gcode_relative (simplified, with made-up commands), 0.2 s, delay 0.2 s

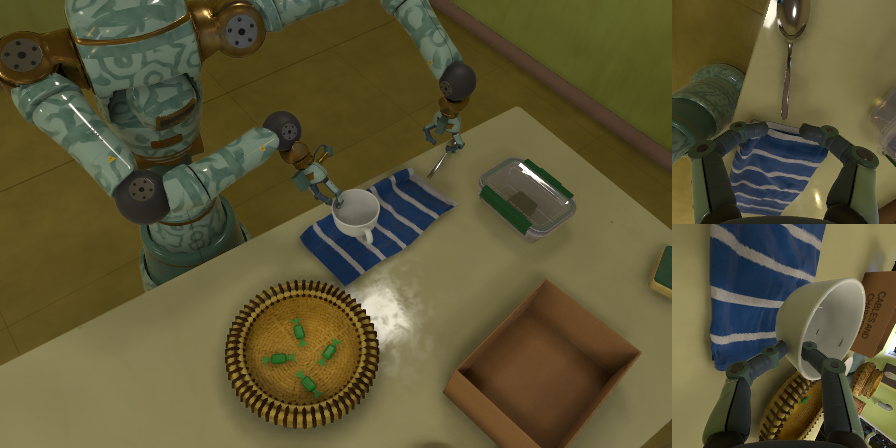R 321 244 88, 51 37 -78, 63 45 63, 0, tips 0 -1 94, 0 7 96. L 255 518 64, 0 0 -100, 86 51 0, 21, tips 0 16 85, 0 -16 85. Camera 889 -52 902, -52 28 -81, 43 90 4

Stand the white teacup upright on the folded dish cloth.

T1 G91 G1 X0.1 Y0.6 Z-9.6 A0.0 B0.0 C0.0 S0.3
T2 G91 G1 X0.0 Y0.0 Z0.0 A0.0 B0.0 C0.0 S21.6
